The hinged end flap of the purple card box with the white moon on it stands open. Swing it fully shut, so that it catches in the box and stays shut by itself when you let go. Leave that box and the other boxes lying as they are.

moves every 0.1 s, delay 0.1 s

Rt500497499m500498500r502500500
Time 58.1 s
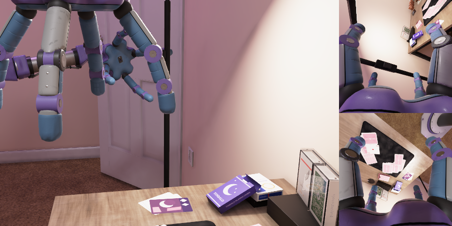C515 R473523357500600500501500600196t500390679i609500679m500609679r391500679 L479531517565507425427532440195t500610679i610500679m500390679r390500679

Rt500491495m500491502r509500502
Rm500480506r520500506
Rm500480505r520500505
Rm500480504r520500504
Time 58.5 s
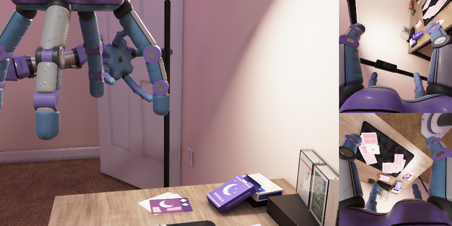C515 R473523357500600500501500600196t500382675i609500679m500597682r403500682 L479531517565507425427532440195t500610679i610500679m500390679r390500679

Rt500499500m500479503r521500503
Rm500479502r521500502
Rm500479501r521500501
Rm500480499r520500499
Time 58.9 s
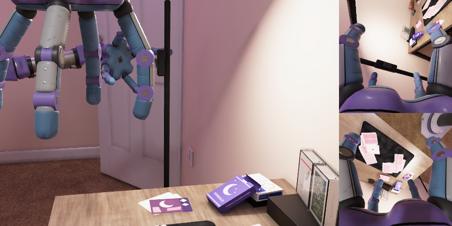C515 R473523357500600500501500600172t500381674i609500679m500573686r427500686 L479531517565507425427532440195t500610679i610500679m500390679r390500679

Rm500480498r520500498
Rm500482498r520500497
Rt500499500m500485499r520500496
Rt500498499m500486499r519500495
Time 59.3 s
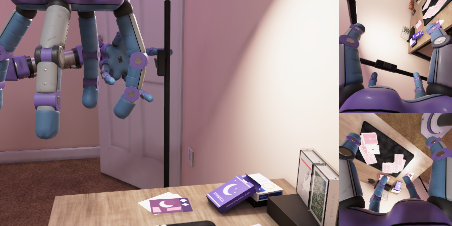C515 R473523357500600500501500600149t500381674i609500679m500550684r451500684 L479531517565507425427532440195t500610679i610500679m500390679r390500679

Rt500497499m500487498r518500494
Rt500497499m500486498r516500495
R500501501t500497499m500486497r514500496
R500502503501499500500t500498499m500487497r513500496
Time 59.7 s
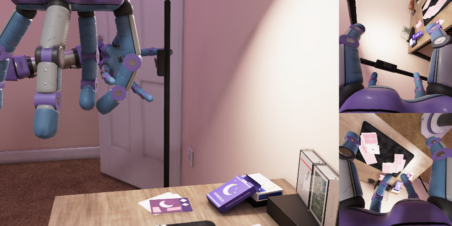C515 R473523357500600500501500600137t500377673i609500679m500534683r472500678 L479531517565507425427532440195t500610679i610500679m500390679r390500679

R501504506503498499500t500498500m500488497r513500496
R501506509504497499500r513500495
R502508511505497499500t500499500r513500495
R502509515506496498500m500498499r513500494
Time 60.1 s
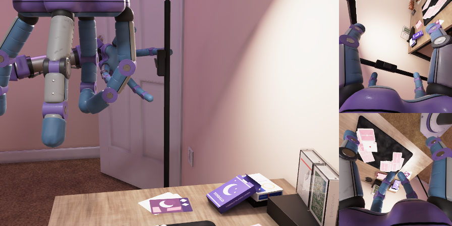C515 R474525360501600504498496600127t500375673i609500679m500521680r487500673 L479531517565507425427532440195t500610679i610500679m500390679r390500679

R502511518508495498500r512500494
R502513521510495497500r512500493
R502513524511495497500r512500493
R503513527512494496500r510500493
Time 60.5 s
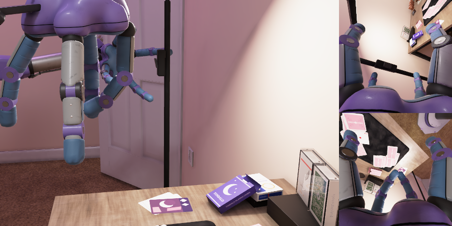C515 R474530369503599516491484598126t500375673i609500679m500520679r502500666 L479531517565507425427532440195t500610679i610500679m500390679r390500679

R503513529513494495500
R503512532514495495500
R503510533515496495500
R503509534516497494500r501500500
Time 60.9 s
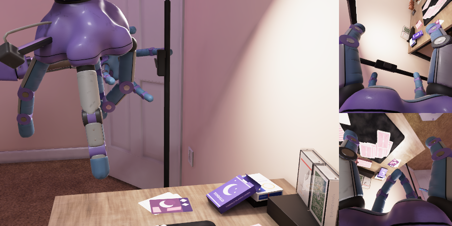C515 R475535381507594535481467593126t500375673i609500679m500520679r509500660 L479531517565507425427532440195t500610679i610500679m500390679r390500679

R503507535517498493500
R504505535517499492500
R506502534518500492500
R507500532519501491500
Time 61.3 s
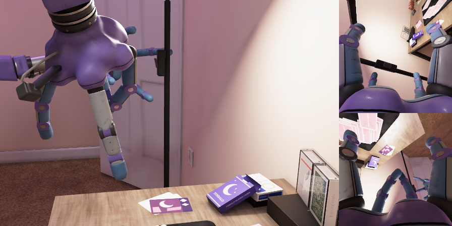C515 R476537396514582555475449582126t500375673i609500679m500520679r510500660 L479531517565507425427532440195t500610679i610500679m500390679r390500679

R508498529519503491500
R509497526518505491500
R510495523517507491500
R511494518517509491500
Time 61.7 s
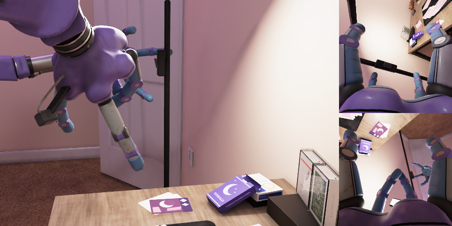C515 R480535408526563573471433568126t500375673i609500679m500520679r510500660 L479531517565507425427532440195t500610679i610500679m500390679r390500679

R513493513516510491500
R514494508515511492500
R514494503514513493500
R514495498513514493500
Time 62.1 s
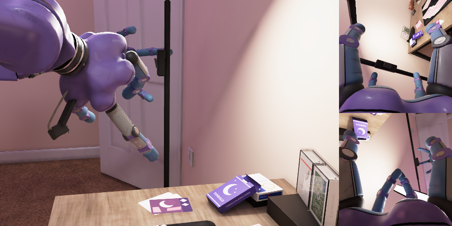C515 R486532414543542580471422556126t500375673i609500679m500520679r510500660 L479531517565507425427532440195t500610679i610500679m500390679r390500679

R514497494511515493500
R513499490510515494500
R512499486508516495500
R511502482507516496500
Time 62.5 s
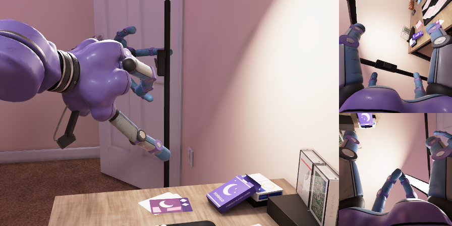C515 R492530410563525574475417549126t500375673i609500679m500520679r510500660 L479531517565507425427532440195t500610679i610500679m500390679r390500679

R510504481506516497500
R508506479505515497500
R506506478503515498500
R505507478502514499500
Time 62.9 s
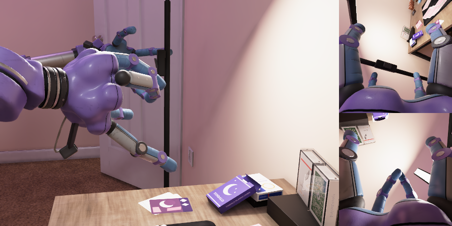C515 R497531402578517560482414548126t500375673i609500679m500520679r510500660 L479531517565507425427532440195t500610679i610500679m500390679r390500679

R503508479502513499500
R502508480502512499500
R501508482501511500500
R500508484500509500500
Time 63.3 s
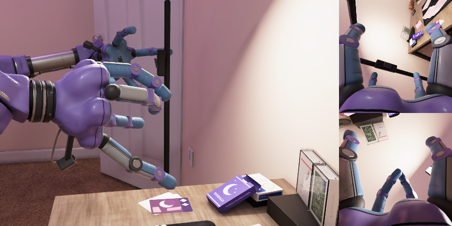C515 R499534393588514545490413548126t500375673i609500679m500520679r510500660 L479531517565507425427532440195t500610679i610500679m500390679r390500679

R499507486500508500500
R499506488500507501500
R499505491500505501500
R500503493500503500500
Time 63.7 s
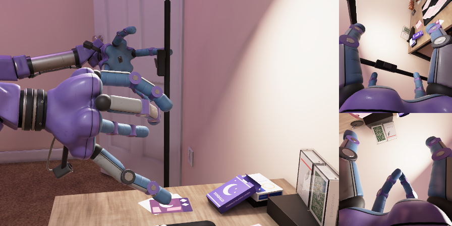C515 R499537387592515536496413549126t500375673i609500679m500520679r510500660 L479531517565507425427532440195t500610679i610500679m500390679r390500679

R500502496500502500500
hold
hold
R506501504500501503500
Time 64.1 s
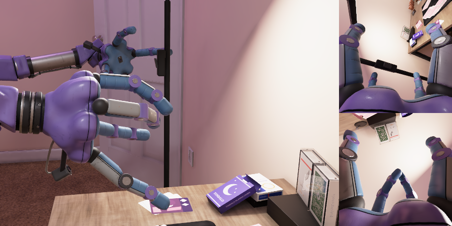C515 R499538385593515533497413549126t500375673i609500679m500520679r510500660 L479531517565507425427532440195t500610679i610500679m500390679r390500679

R512503509499503506500
R515504514499503507500
R515504516499502508500
R516505516499502509500
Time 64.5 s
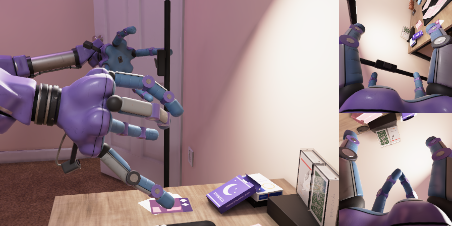C515 R503540389593523530505413549126t500375673i609500679m500520679r510500660 L479531517565507425427532440195t500610679i610500679m500390679r390500679

R516505516499502509500
R516506516498503509500
R521508519498504511500
R526511525498504514500
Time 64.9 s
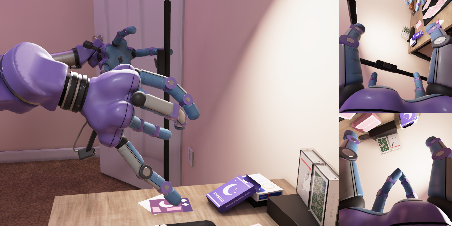C515 R510543396590535526518416551126t500375673i609500679m500520679r510500660 L479531517565507425427532440195t500610679i610500679m500390679r390500679

R530514529498505516500
R532516531498506518500
R533518532498506519500
R533519531497506519500
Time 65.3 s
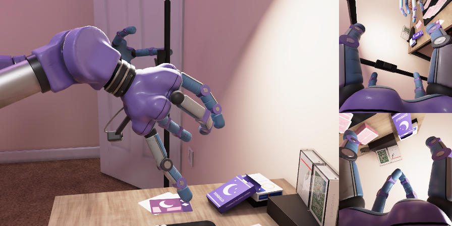C515 R523549408581556519540424551126t500375673i609500679m500520679r510500660 L479531517565507425427532440195t500610679i610500679m500390679r390500679

R532522530497506518500
R531524529497506518500
R529525526497506517500
R526524522497506516500
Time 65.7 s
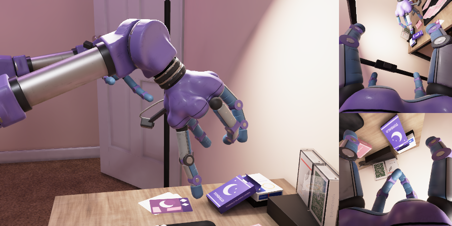C515 R535560420565575511562439550126t500375673i609500679m500520679r510500660 L479531517565507425427532440195t500610679i610500679m500390679r390500679

R523523519497506515500
R520522515498505513500
R517521513498505511500
R514520510498504509500
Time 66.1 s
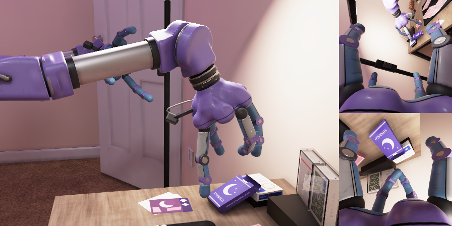C515 R544569429548587505576455547126t500375673i609500679m500520679r510500660 L479531517565507425427532440195t500610679i610500679m500390679r390500679

R511516507499504507500
R507512503499503505500
R504506500
R502502500
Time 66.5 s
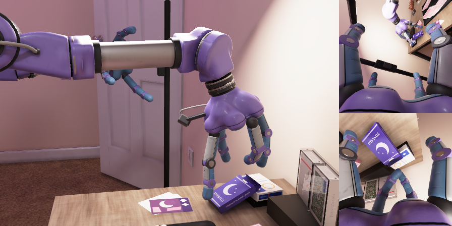C515 R547575432540592501582464545126t500375673i609500679m500520679r510500660 L479531517565507425427532440195t500610679i610500679m500390679r390500679

hold
hold
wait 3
R501507501t500497498
R503514503500501500500
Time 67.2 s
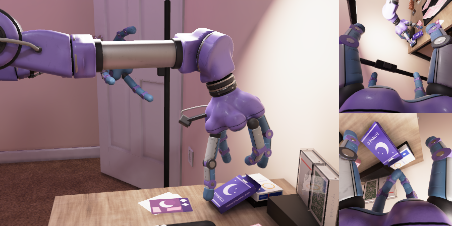C515 R548576432540592501582464545126t500375673i609500679m500520679r510500660 L479531517565507425427532440195t500610679i610500679m500390679r390500679

R504516503
R503513502
R500509500499500501500
R498507499
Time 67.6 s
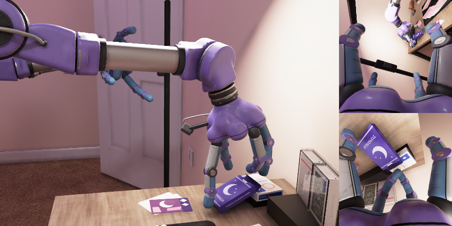C515 R549581433540592501582464544129t500372671i609500679m500520679r510500660 L479531517565507425427532440195t500610679i610500679m500390679r390500679

R498504499499500501500
R497504498499500502500
R498501500
R498501500
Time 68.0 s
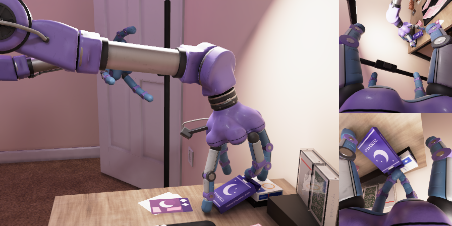C515 R548584432538592499583466544129t500372671i609500679m500520679r510500660 L479531517565507425427532440195t500610679i610500679m500390679r390500679

hold
hold
hold
hold
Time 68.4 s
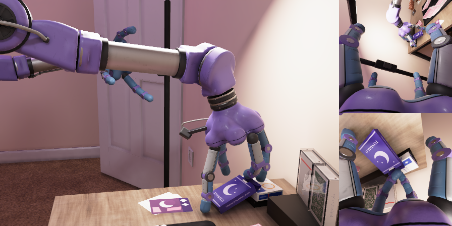C515 R547584432538593499583467544129t500372671i609500679m500520679r510500660 L479531517565507425427532440195t500610679i610500679m500390679r390500679

hold
Rt500508505
hold
Rt500507504
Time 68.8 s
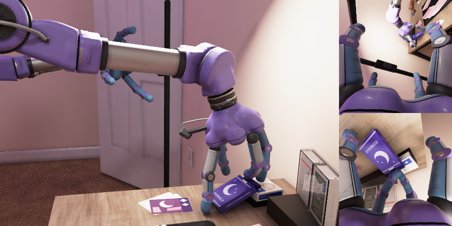C515 R547584432538593499583467544125t500375673i609500679m500520679r510500660 L479531517565507425427532440195t500610679i610500679m500390679r390500679

Rt500502501
hold
Rt500501500
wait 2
Rt500503501
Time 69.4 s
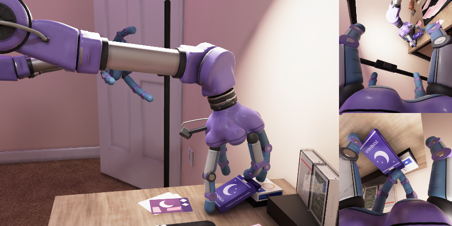C515 R547584432538593499583467544119t500382676i609500679m500520679r510500660 L479531517565507425427532440195t500610679i610500679m500390679r390500679

Rt500503501
Rt500503501
Rt500503501
Rt500503501
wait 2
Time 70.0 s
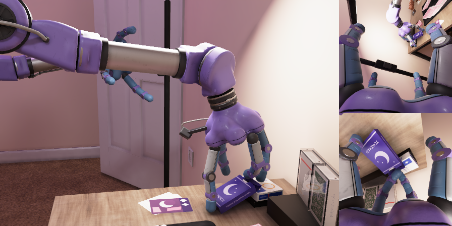C515 R547584432537593499583467544116t500385677i609500679m500520679r510500660 L479531517565507425427532440195t500610679i610500679m500390679r390500679

Rt500502500
hold
Rt500501500
Rt500502501
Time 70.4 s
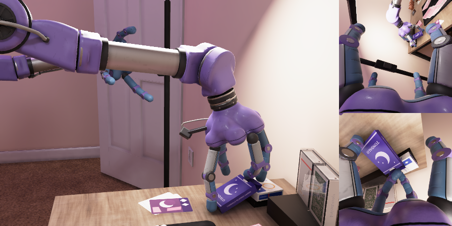C515 R547584432537593499583467544114t500387677i609500679m500520679r510500660 L479531517565507425427532440195t500610679i610500679m500390679r390500679

hold
hold
R500499500t500502501
hold
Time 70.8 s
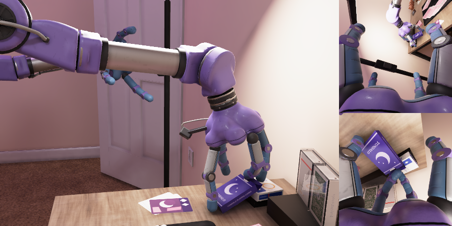C515 R547584432538593499583467544113t500388677i609500679m500520679r510500660 L479531517565507425427532440195t500610679i610500679m500390679r390500679

hold
hold
hold
Rt500500501
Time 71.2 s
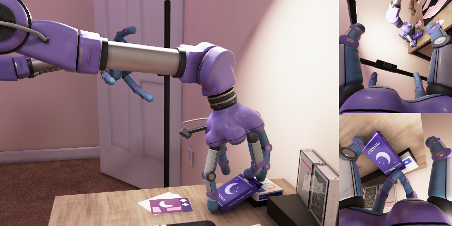C515 R547584432538593499583467544112t500389678i609500679m500520679r510500660 L479531517565507425427532440195t500610679i610500679m500390679r390500679

Rt500499500
Rt500498499
Rt500498499
hold
hold
Rm500499500
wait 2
Rm500499500
Rm500499500
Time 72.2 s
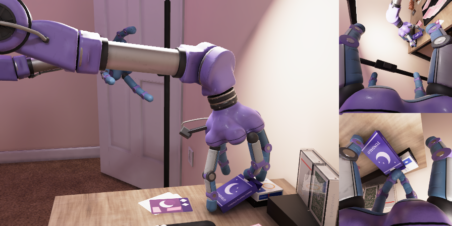C515 R547584432538593499583467544114t500386677i609500679m500519679r510500660 L479531517565507425427532440195t500610679i610500679m500390679r390500679

hold
Rm500499500
Rm500499500
Rm500499500
Rm500499500
Rm500499500
Rm500499500
Rm500499500
Rm500499500
hold
Rm500499500
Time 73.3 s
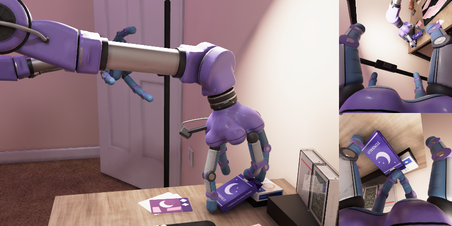C515 R547584432538593499583467544112t500386677i609500679m500517679r510500660 L479531517565507425427532440195t500610679i610500679m500390679r390500679

hold
Rm500499500
hold
Rm500499500
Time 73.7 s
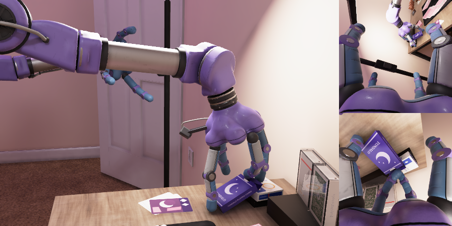C515 R547584432538593499583467544111t500386677i609500679m500516679r510500660 L479531517565507425427532440195t500610679i610500679m500390679r390500679

hold
Rm500499500
hold
Rm500499500
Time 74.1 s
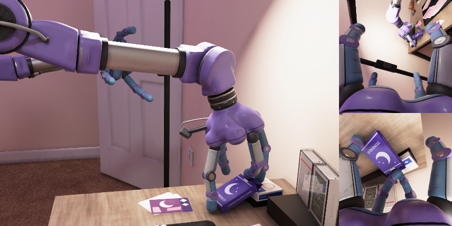C515 R547584432538593499583467544111t500386677i609500679m500516679r510500660 L479531517565507425427532440195t500610679i610500679m500390679r390500679

hold
Rm500499500
Rm500499500
hold
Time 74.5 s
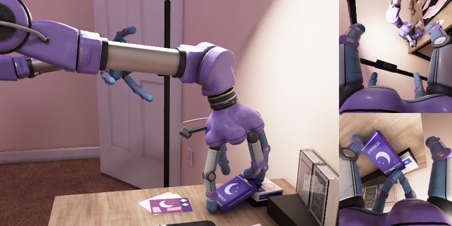C515 R547584432538593499583467544110t500386677i609500679m500515680r510500660 L479531517565507425427532440195t500610679i610500679m500390679r390500679

Rm500499500
Rm500499500
hold
Rm500499500
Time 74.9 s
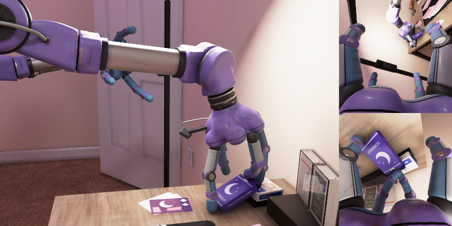C515 R547584432538593499583467544109t500386677i609500679m500515680r510500660 L479531517565507425427532440195t500610679i610500679m500390679r390500679

Rm500499500
hold
Rm500499500
Rm500499500
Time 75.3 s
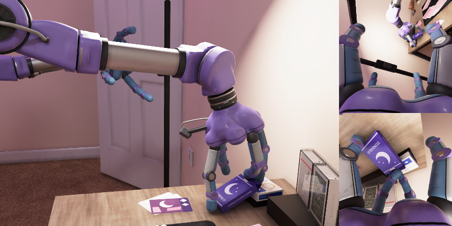C515 R547584432538593499583467544109t500386677i609500679m500514680r510500660 L479531517565507425427532440195t500610679i610500679m500390679r390500679

hold
Rm500499500
Rm500499500
hold
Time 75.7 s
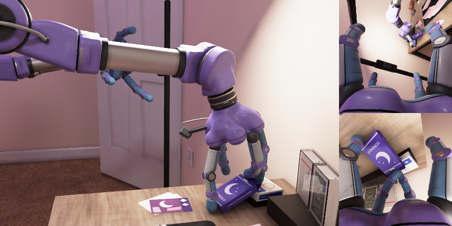C515 R547584432538593499583467544108t500386677i609500679m500513680r510500660 L479531517565507425427532440195t500610679i610500679m500390679r390500679

Rm500498499
Rm500498499
Rm500498499
hold
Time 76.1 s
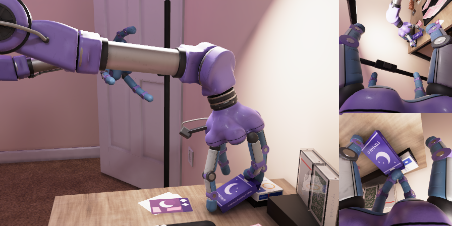C515 R547584432538593499583467544106t500386677i609500679m500512679r510500660 L479531517565507425427532440195t500610679i610500679m500390679r390500679

Rm500498500
hold
hold
hold
Rm500500499r502500498
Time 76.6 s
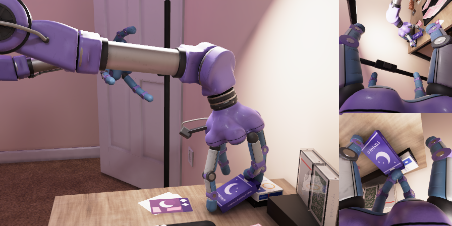C515 R547584432538593499583467544105t500386677i609500679m500510680r510500660 L479531517565507425427532440195t500610679i610500679m500390679r390500679

Rm500501500
Rm500500499r502500498
Rr502500498
Rr502500498
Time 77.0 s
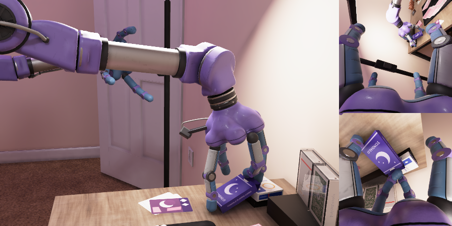C515 R547584432538593499583467544105t500386677i609500679m500510679r512500659 L479531517565507425427532440195t500610679i610500679m500390679r390500679

Rr502500498
Rr502500498
Rm500499500r502500498
hold
hold
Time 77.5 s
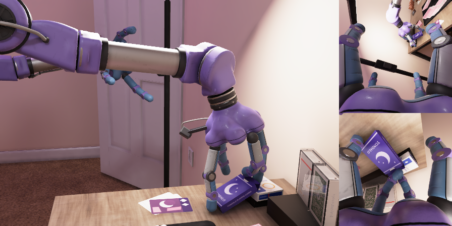C515 R547584432538593499583467544105t500386677i609500679m500510679r515500656 L479531517565507425427532440195t500610679i610500679m500390679r390500679

Rt500501500r501500498
hold
hold
Rm500495497r502500497
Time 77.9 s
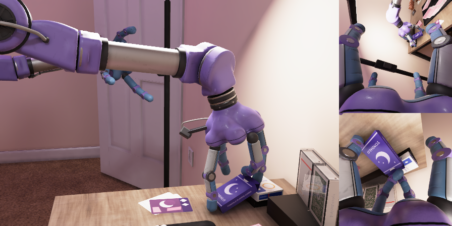C515 R547584432538593499583467544103t500387677i609500679m500509679r516500654 L479531517565507425427532440195t500610679i610500679m500390679r390500679

hold
hold
Rm500497498r501500498
Rr501500498
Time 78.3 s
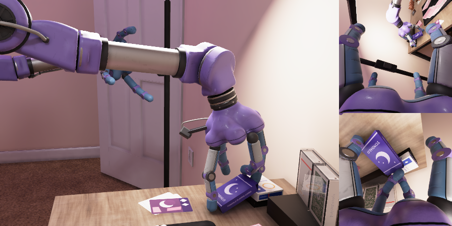C515 R547584432538593499583467544099t500387677i609500679m500505676r517500652 L479531517565507425427532440195t500610679i610500679m500390679r390500679

hold
Rm500498499r501500498
Rm500498499r501500498
hold
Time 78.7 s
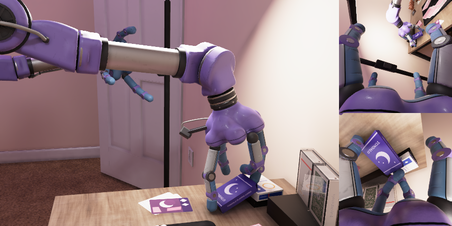C515 R547584432538593499583467544097t500387677i609500679m500503675r518500650 L479531517565507425427532440195t500610679i610500679m500390679r390500679

Rr501500498
hold
Rr501500498
hold
R499497499
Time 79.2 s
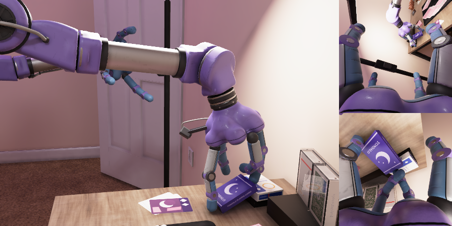C515 R547584432538593499583467544096t500387677i609500679m500502674r519500647 L479531517565507425427532440195t500610679i610500679m500390679r390500679

R497494499r500500498
R493489497
R489482496
R483478494r501500498
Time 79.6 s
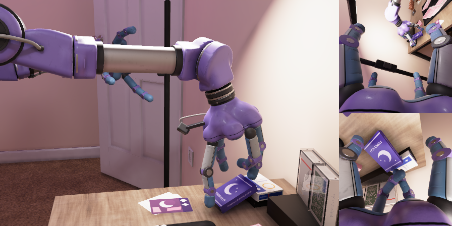C515 R545580432538593499583467544096t500387677i609500679m500502674r520500645 L479531517565507424427532440195t500610679i610500679m500390679r390500679

R477475492r501500498
R476477491
R485486494r501500498
hold
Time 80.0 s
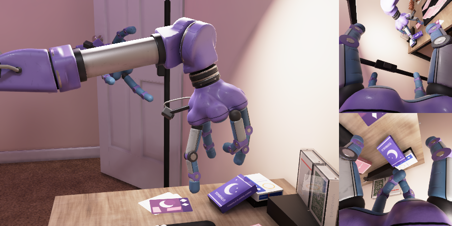C515 R537570428538592499583466544096t500387677i609500679m500502674r520500643 L479531517565507424427532440195t500610679i610500679m500390679r390500679

Rr500500499
hold
Rt500506502i491500502m500508502r493500507
R493493498t500522502i477500500m500551509r446500534
